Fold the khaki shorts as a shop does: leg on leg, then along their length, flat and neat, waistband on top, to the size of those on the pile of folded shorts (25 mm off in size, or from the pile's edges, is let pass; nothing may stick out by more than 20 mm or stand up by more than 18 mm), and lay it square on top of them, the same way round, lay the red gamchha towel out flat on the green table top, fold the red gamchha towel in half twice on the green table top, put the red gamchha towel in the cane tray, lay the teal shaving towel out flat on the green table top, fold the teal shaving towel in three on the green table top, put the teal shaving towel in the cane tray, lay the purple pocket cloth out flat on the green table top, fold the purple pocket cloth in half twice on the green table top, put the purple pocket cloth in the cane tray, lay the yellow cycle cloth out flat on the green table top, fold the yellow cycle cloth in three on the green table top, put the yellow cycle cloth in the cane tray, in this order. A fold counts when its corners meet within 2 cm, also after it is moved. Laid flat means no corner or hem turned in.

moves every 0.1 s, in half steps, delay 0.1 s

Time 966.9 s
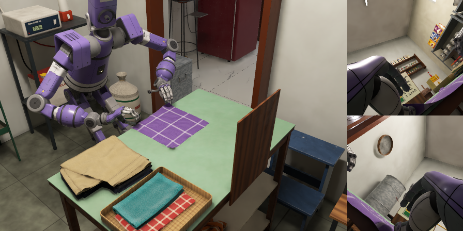C533 R444731601588545485546411503030t515524625i521569625m504569625r488570622e320716619 L484732646526545414498589546030t515475624i521430625m504431625r488430621e487699763

R496498504t500495500i500505500m500505500r500505500 L496498502502500502500t500506500i500495500m500494500r500494500
R490496509502500504500t500490500i500510500m500510500r500510500 L492496506504500504500t500512500i500489500m500488500r500489500
R487496513506500506500t500485500i500515500m500515500r500513500 L487496511504500506500t500516500i500485500m500485500r500487500
R483498515508500508500t500488500i500512500r500512500 L483496515506500508500r500489500
R481500515509500512500 L481500517511500511500
R481502513511500513500 L483502517513500513500
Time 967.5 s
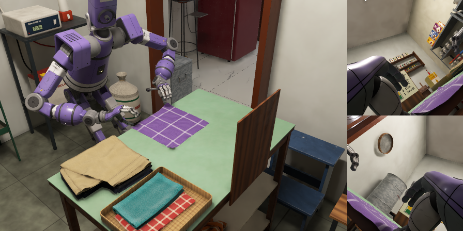C533 R441731604586549487550413499059t515510625i521584625m504584625r488584622e316714621 L481731649524550417493586550060t514490624i521415625m504416625r488416622e487696767

R484508507513500515500 L489508513513500515500
R488512501515500515500 L497512510513500515500
R494516492515500515500 L506516506513500515500
R497520488513500515500 L512518503513500515500
R503520486513500515500 L516522499513500515500
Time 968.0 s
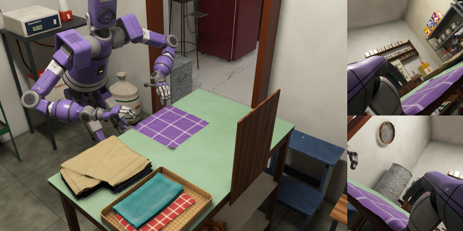C533 R438734605578562494561421490062t515509625i521585625m504585625r488586622e314711619 L479734652516562423482578560062t515492624i521415625m504415625r488414621e487693769

R505520486511500513500 L514522497513500513500
R507522488507500510500 L512522493509500510500
R509522489 L512520491
R511520489 L513520491
R513516489 L513518489
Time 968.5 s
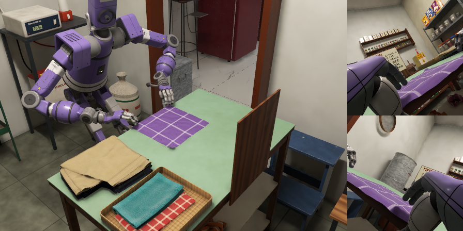C533 R439740602573568498567428485062t515509625i521585625m504585625r488586622e317710616 L482740651511569428476572565062t515492624i521415625m504415625r488414621e488695767

R512514491 L510514491
R508510494 L508510494
R504506496 L504504496
hold
hold
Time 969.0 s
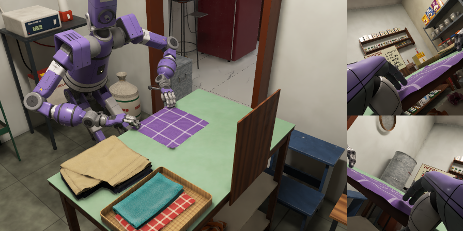C533 R442743600573568498567427485062t515509625i521585625m504585625r488586622e319711614 L484743649511569428476572565062t515492624i521415625m504415625r488414621e488696765

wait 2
R500502500 L500504500
R500506500 L500508500
R500510500 L500510500
R500510500 L500508500
L500506500
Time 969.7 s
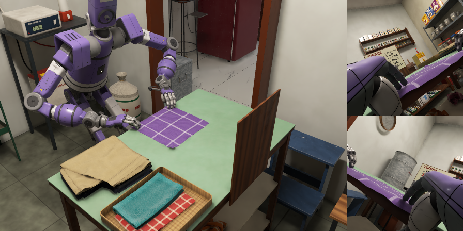C533 R442744600573568498567427485062t515509625i521585625m504585625r488586622e319711614 L485744649511568428476572565062t515492624i521415625m504415625r488414621e487697765

hold
R502502500502500500500
hold
L500502500
R500502500m500498500
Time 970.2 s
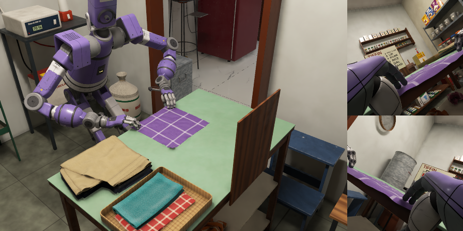C533 R442745600574568498567427485062t515509625i521585625m504587625r488586622e320711614 L484745649511568428476572565063t515492624i521415625m504413625r488414621e487697765

R498502500 L498502502
R496502502 L496502502
R494502506m499497500 L494502504m501503500
R492502506 L492502506e504494502
R492502506 L492502506
R494502504m500496500 L494502504
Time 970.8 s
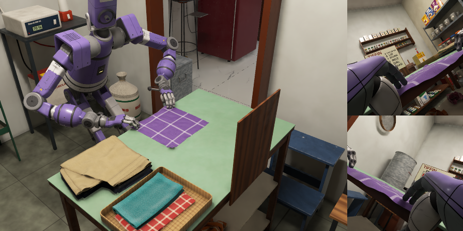C533 R440745602574568498567427485063t515508625i521585625m503587625r487586622e318711615 L483745650511568428476572565064t515492624i521414625m504413625r488414621e488697766

Lm500504500r500501500
Rm501495500
Lm500505500
hold
Rm500495499 Lm500506500
R500500500m500495499 L500498500
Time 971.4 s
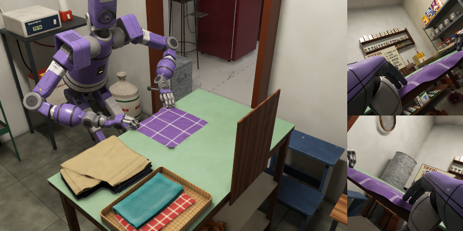C533 R440744602574568498567427485062t515508625i521585625m504586625r487586622e318711615 L483745650511568428476572565063t515492624i521414625m504413625r488414622e488696766

R500494500 L500494500
R500488500m500495500 L500488500
R500484500 L500484500
R500484500m500501500 L500484500m500501500
Rm500504500 L502490500m500497500
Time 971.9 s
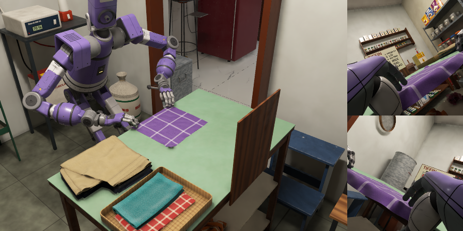C533 R440742602573568498567427484060t515508625i521585625m504581625r487586622e317711616 L483742650511569428476572565061t515492624i521414625m504419625r488414622e488695767

Lm500496500
hold
hold
R502500504496500496500i500499500m500499500r500499500 L496500496496500496500t500498500i500502500m500501500r500501500
R506498508492500492500t500504500i500495500m500495500r500495500 L494500492491500490500i500501500m499500500r500505500
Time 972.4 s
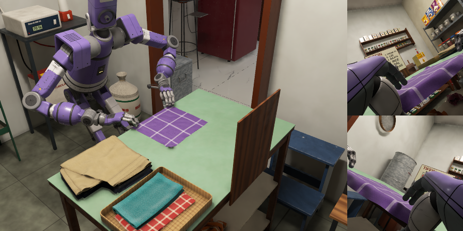C533 R440741602574567497566427485062t515508625i521585625m504585625r488586622e317711616 L483741650512568427477573564062t515492624i521415625m504415625r488414622e488695767

R511500511489500487500 L491500490487500487500t501489500i500506500m500503500
R511500511485500483500t500504500r500496500 L491500488485500483500t500498500i500503500m500502500r500502500
R509500510483500481500t500504500i500498500m500499500 L493500490485500481500t501494500i500504500m500503500r500501500
R506500504483500479500t501511499i500494500m500497500e512510501 L496500492483500479500t501483497i500511499m500507499
R506500500483500479500t500501500i500499500m500499500 L502500494483500479500t500501500i500501500m500502500
